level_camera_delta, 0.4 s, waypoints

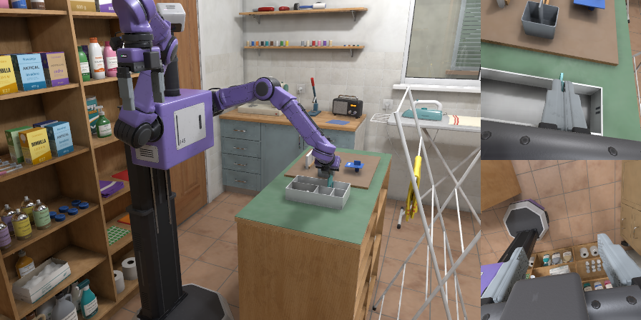R -232 156 875, 0 100 0, -47 0 -88, 94. L 374 576 1461, 33 67 67, 90 1 -44, 3. Base. Camera 690, -1 33 94, 100 2 0

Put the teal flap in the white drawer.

R500500500 L501504500500500500497 B500500500
